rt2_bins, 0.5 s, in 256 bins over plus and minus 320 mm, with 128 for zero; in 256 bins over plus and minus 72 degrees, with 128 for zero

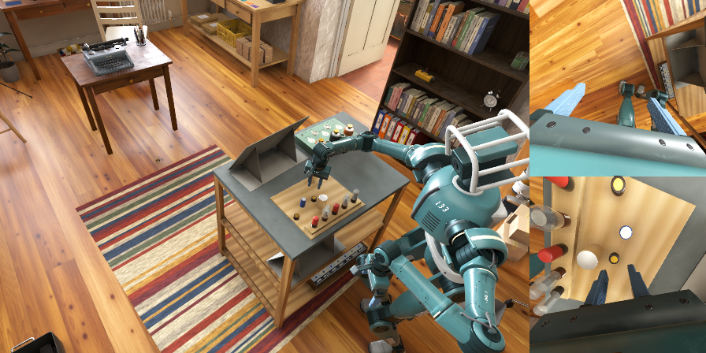R 488 -291 114, -1 1 -100, 93 -36 -1, 35. L 367 270 208, 0 1 -100, 0 -100 -1, 110. Base. Camera 770 847 1282, -3 -71 -70, -100 -1 5

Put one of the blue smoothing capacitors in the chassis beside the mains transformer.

0 145 142 117 128 128 138 173 128 128 128 128 128 128 0 128 128 128
